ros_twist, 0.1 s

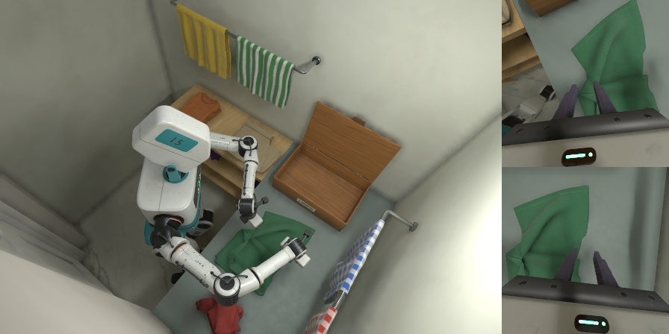R 577 -239 935, 14 13 -98, 69 -72 0, 41. L 393 -78 935, 16 11 -98, 64 -77 1, 41. Base. Camera 319 -586 2303, 4 51 -86, 100 0 5

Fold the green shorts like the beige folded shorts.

right_twist: {linear: {x: 0.126, y: 0.101, z: 0.007}, angular: {x: 0.20, y: -0.26, z: -0.05}}
right_gripper: {position: 0.041}
left_twist: {linear: {x: 0.079, y: 0.139, z: 0.002}, angular: {x: 0.23, y: -0.20, z: -0.05}}
left_gripper: {position: 0.041}
cmd_vel: {linear: {x: 0.000, y: 0.000}, angular: {z: 0.00}}
